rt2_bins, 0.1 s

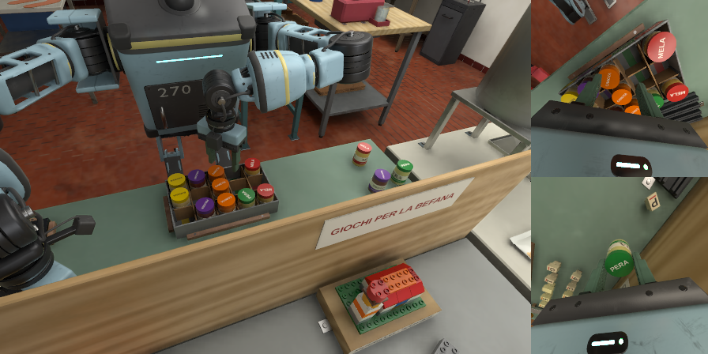R 635 -317 120, 1 0 -100, 71 70 1, 44. L 362 24 105, 1 -1 -100, 71 70 0, 61. Base. Camera 917 -95 631, -64 28 -72, 35 94 6

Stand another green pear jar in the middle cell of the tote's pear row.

0 119 142 136 128 128 128 174 134 146 131 128 128 128 114 128 128 128
